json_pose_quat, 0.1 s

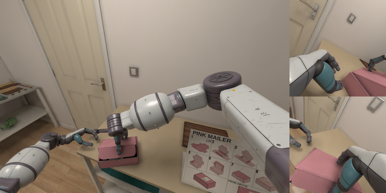R 624 66 931, -14 1 -99, 98 -16 -14, 94, tips 22 -6 154, 30 105 154, 5 112 154. L 728 274 859, -33 -85 -42, -93 36 1, 37, tips 21 -29 153, 30 -87 154, 6 -86 154. Base. Camera 153 -12 1542, 85 -11 -52, -13 -99 0
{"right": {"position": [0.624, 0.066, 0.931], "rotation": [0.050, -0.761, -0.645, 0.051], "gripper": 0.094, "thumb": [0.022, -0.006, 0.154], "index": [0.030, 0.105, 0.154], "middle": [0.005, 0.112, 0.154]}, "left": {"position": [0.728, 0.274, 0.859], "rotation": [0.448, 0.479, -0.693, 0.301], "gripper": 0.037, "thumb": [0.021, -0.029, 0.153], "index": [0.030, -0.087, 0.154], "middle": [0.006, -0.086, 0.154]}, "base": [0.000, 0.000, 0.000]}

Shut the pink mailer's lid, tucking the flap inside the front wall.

{"right": {"position": [0.626, 0.066, 0.927], "rotation": [0.041, -0.762, -0.645, 0.043], "gripper": 0.077, "thumb": [0.021, 0.000, 0.155], "index": [0.030, 0.103, 0.154], "middle": [0.005, 0.110, 0.154]}, "left": {"position": [0.729, 0.274, 0.858], "rotation": [0.448, 0.479, -0.692, 0.302]}}
